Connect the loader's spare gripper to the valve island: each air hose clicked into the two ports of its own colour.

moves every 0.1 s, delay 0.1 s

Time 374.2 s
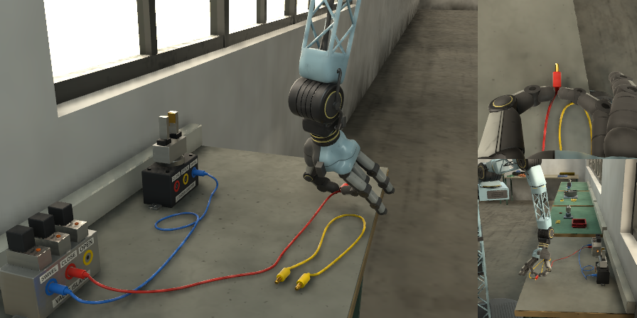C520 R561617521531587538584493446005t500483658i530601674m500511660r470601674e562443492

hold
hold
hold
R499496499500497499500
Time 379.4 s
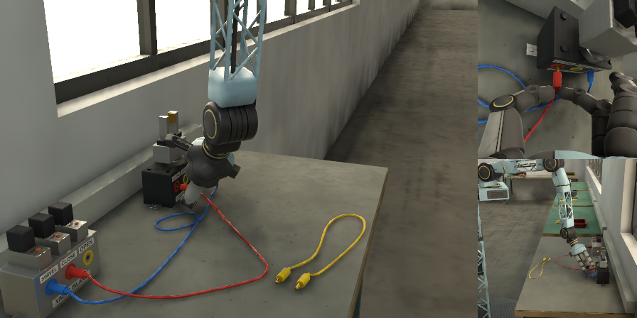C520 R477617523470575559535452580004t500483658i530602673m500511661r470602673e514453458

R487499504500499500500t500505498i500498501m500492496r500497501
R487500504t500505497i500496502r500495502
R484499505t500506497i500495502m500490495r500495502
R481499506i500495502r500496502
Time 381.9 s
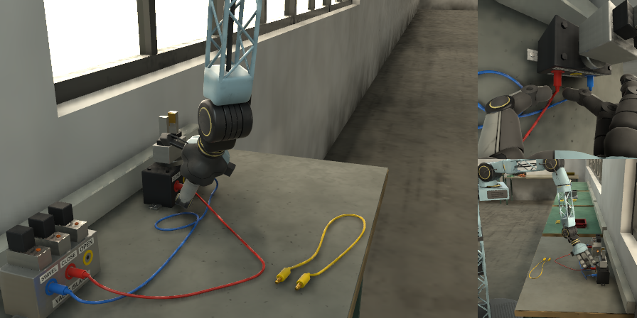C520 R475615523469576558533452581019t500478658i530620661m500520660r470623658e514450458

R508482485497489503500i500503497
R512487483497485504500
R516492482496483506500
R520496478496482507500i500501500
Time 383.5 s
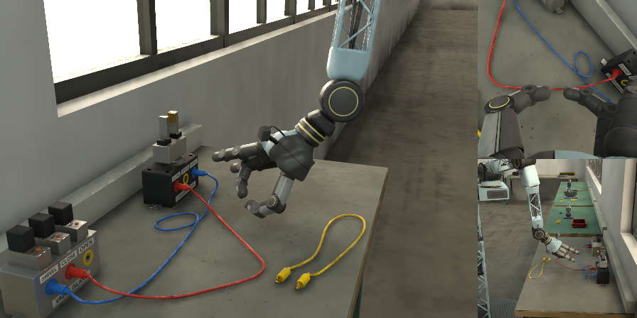C520 R507608484434575492460474588021t500477658i530625657m500521660r470625657e571442496

R526502471498483492500
R527502470499484491500
R527504469500484491500
R523505470501484491500
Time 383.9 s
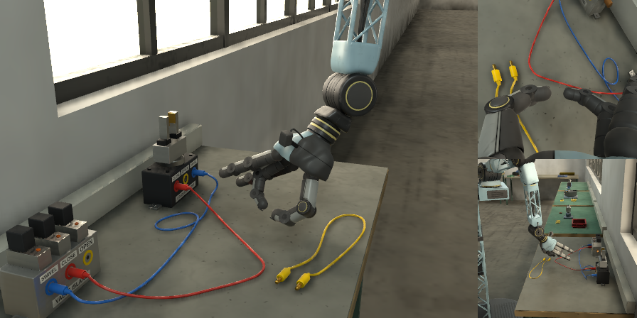C520 R519609470448581475436483575021t500477658i530625657m500521660r470625657e568437493

R521506473501483491500
R514506480500484492500
R508507486500486493500
R501509490500489495500
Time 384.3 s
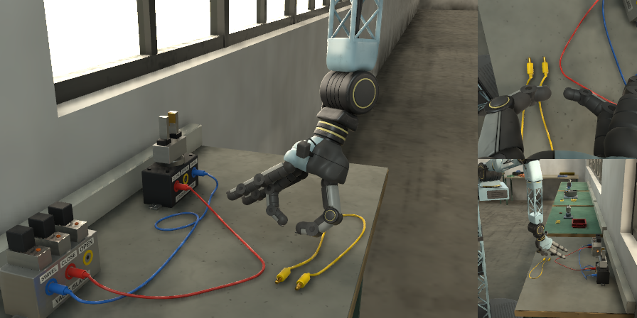C520 R526611461462586467421489561021t500477658i530625657m500521660r470625657e560436490

R498509492499492497500
R499506495499496498500
hold
hold
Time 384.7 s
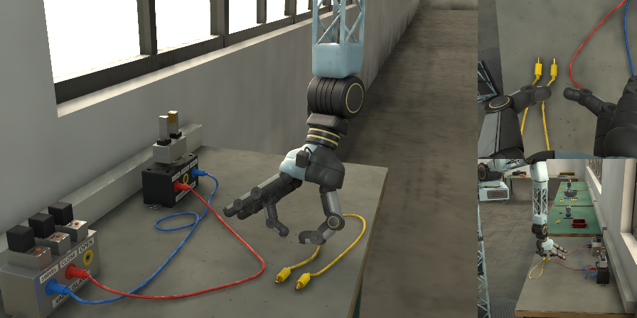C520 R527614458470587462414493551021t500477658i530625657m500521660r470625657e550438485

hold
R498507496
R497515491
R496521486e507522510
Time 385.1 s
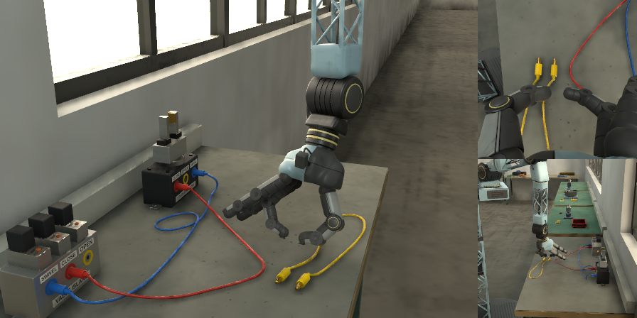C520 R526615457470588462414493551021t500477658i530625657m500521660r470625657e550439485

R496523485500501500500e507525510
R498520490e504522507
R499516496t500502500m500498500e501516504
R500510500t500505500m500495500e503510504
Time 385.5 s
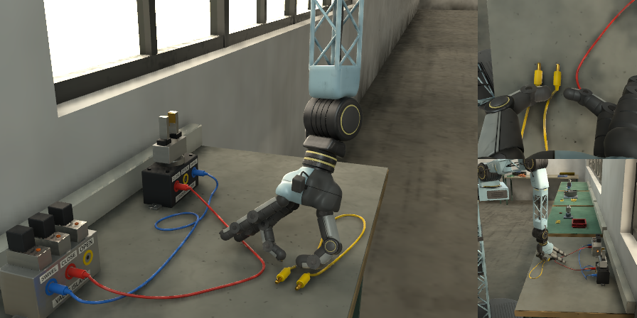C520 R525624452470587462415493552021t500477658i530625657m500521660r470625657e551448488

R501506500m500495500
R500503500t500504500m500495500
Rt500503500m500495500
Rt500503501m500495500
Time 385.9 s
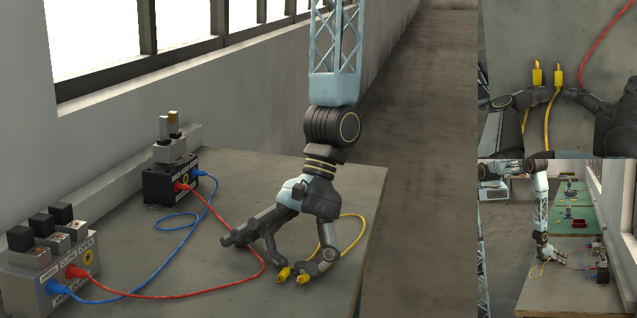C520 R525626452470588462415494552011t500482658i530625657m500516660r470625657e551451489

Rt500503500m500494499
Rt500500499m500498499
Rt500502499i500498502m500495497r500498502
Rt500503499i500495504m500495497r500495504
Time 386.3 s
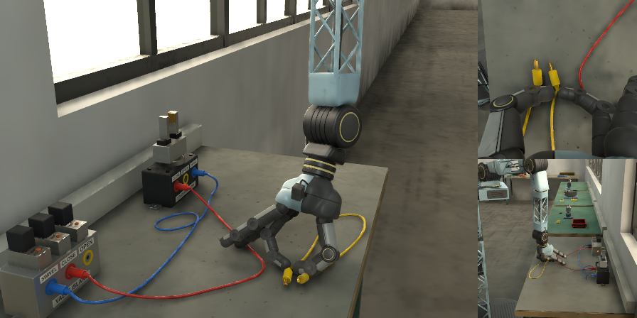C520 R525626452470588462415494552005t500483657i530625657m500511660r470625657e551451489

Ri500494505r500494505
Ri500495504r500493506
R500501499t500504499i500493506m500495498r500493506
R500498499t500504498i500492506m500494497r500492506
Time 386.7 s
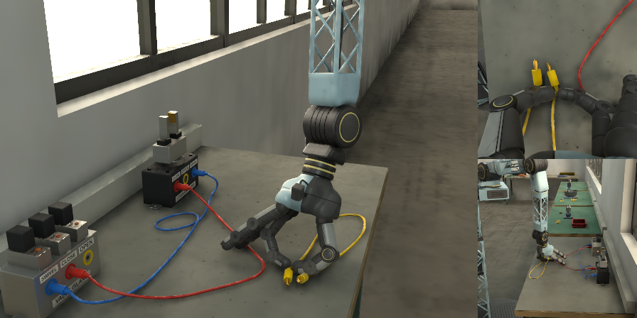C520 R525626452470588462415493552003t500484657i530619662m500510659r470623658e552451489

R500493500t500505498m500493497
R501485501m500492496r500492506
R502478502t500506497i500495503m500491495r500492506
R502478503t500504498i500493504m500493496r500492505
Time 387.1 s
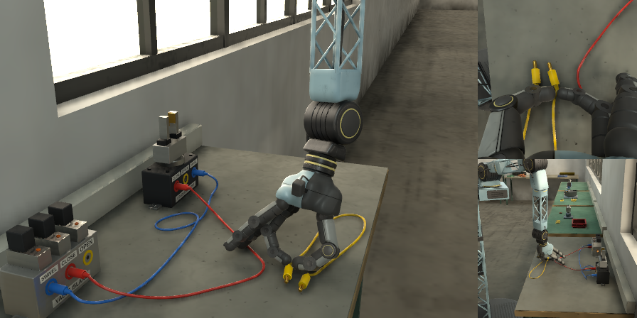C520 R525624452470588462415493552002t500484657i530611668m500510660r470615664e552448489

R503483503t500503499i500493504m500496498r500492505
R502491502i500495503r500492505
R500496501i500496502r500493504
Rm500495498r500496502
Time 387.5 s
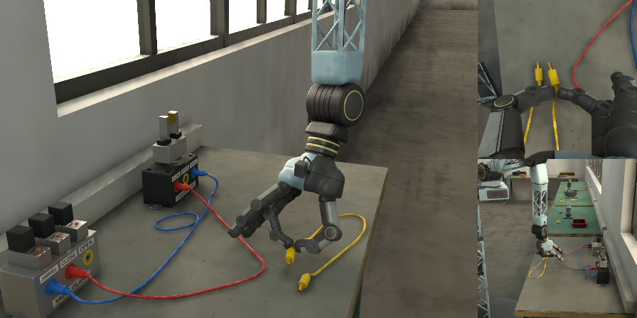C520 R526616454470588462415493552002t500485658i530604672m500510660r470606671e551440486

hold
R500501499
R499507498i500501499m500495497
R498513497e503514505
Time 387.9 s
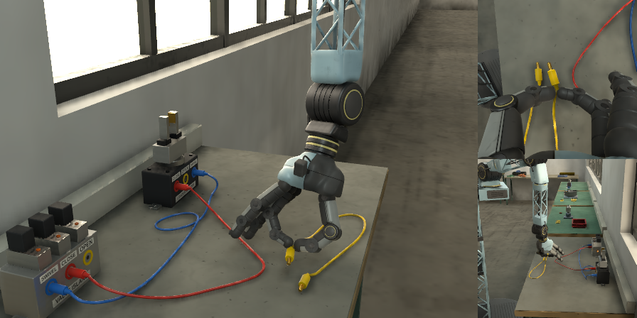C520 R526616454470588462415493552002t500485658i530601673m500510661r470602673e551440486

R498518496
R498519497
R499517498
R500512499i500501500r500501500
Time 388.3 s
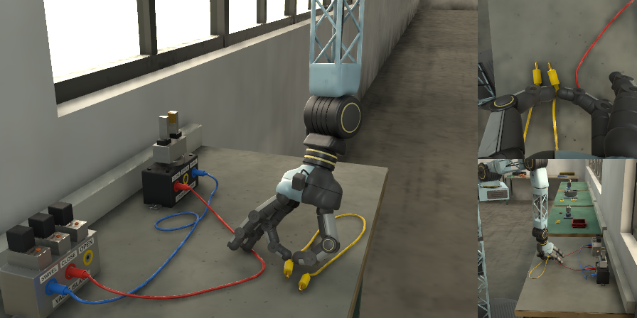C520 R525623452470587462415493552002t500485658i530602672m500510661r470602672e551447488

R500509499t500501499i500506497m500499498r500503499
Rt500496500i500514491m500506499r500509494
R499506500t500493501i500516489m500510500r500507496
Rt500492501i500515489m500510500r500506496
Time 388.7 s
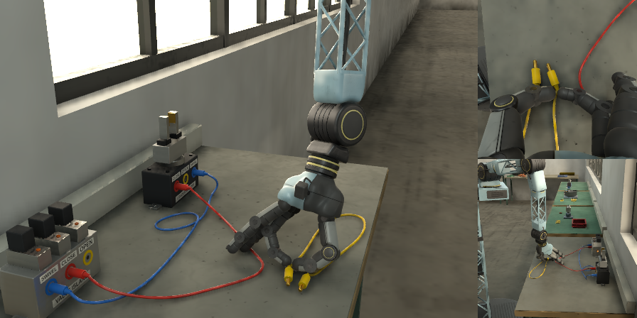C520 R525625452468588464415490551006t500483658i530611667m500512660r470612666e555450490

Ri500510492r500508494
R500502499t500495500i500506495r500512489
Rm500501500r500511490
R500500499t500497500r500506494
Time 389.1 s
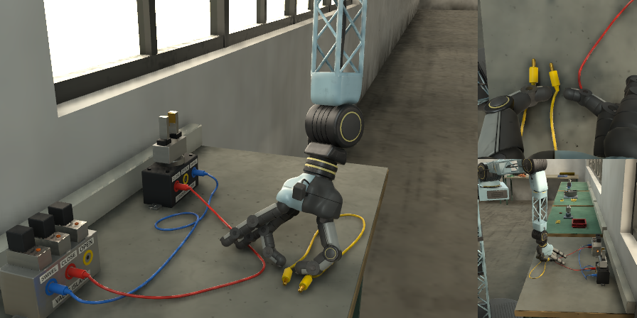C520 R525626452469588463415492552020t500477657i530624657m500521660r470624657e552451489

R500495499r500500501
R500490500r500497503
R500483500t500500501
R500479500t500502500e503479497
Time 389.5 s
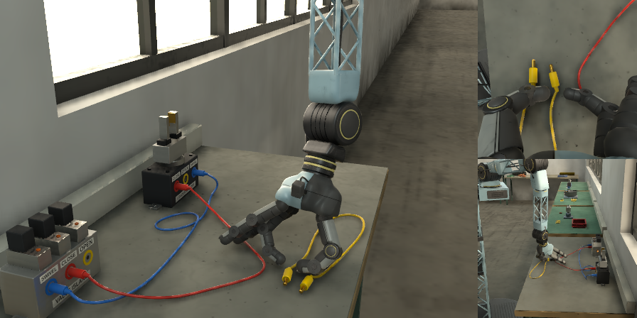C520 R525624452470588462415493552023t500475658i530625657m500521660r470627655e551449488

R500480499t500502500r500501499
R500482500
R500487500
R500491500
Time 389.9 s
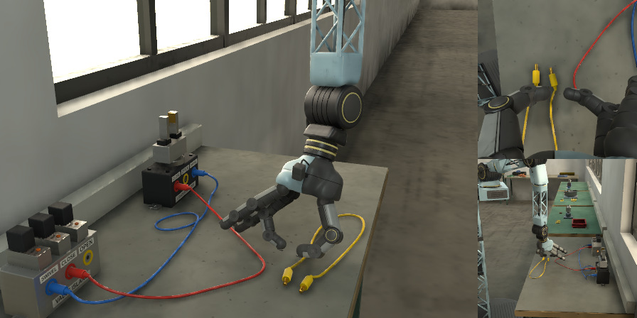C520 R525615452470588462415493552021t500477658i530625657m500521660r470623658e551439486

R500495500
R500498500
hold
hold
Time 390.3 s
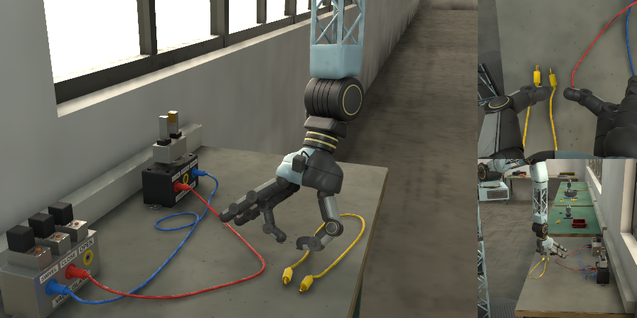C520 R525614452470588462415493552021t500477658i530625657m500521660r470623658e551438486

R500505500500496500500
R499510500500491500500
R498513499500487500500
R499514498500485500500
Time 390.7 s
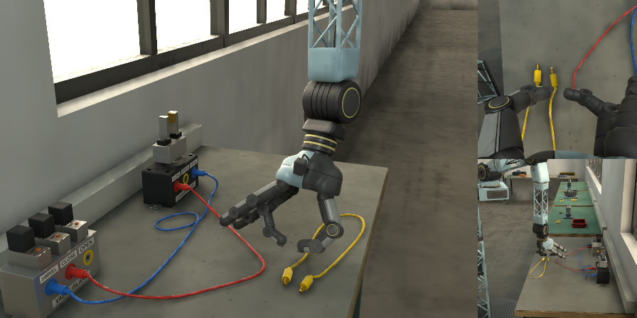C520 R525616452473587460411493544021t500477658i530625657m500521660r470623658e545441483

R499516499500486500500
R499517500501488500500
R500517499501492500500
R500514499t500501500m500499500r500501498e496513500
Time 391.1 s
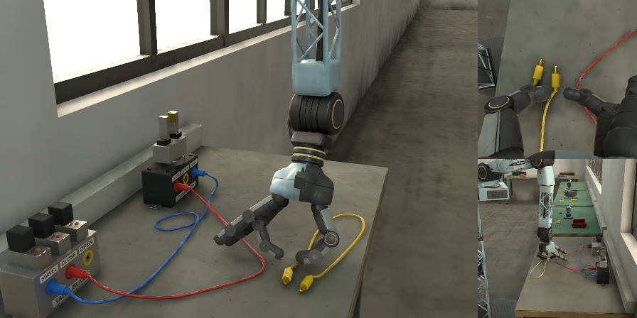C520 R525622452480587456404493528021t500477658i530625657m500521660r470623658e537446479

R500509500t500505500m500495500e500509502
R500505500e501505502
R500502500t500504500m500495500e501502501
Rt500503500m500495500e500502500
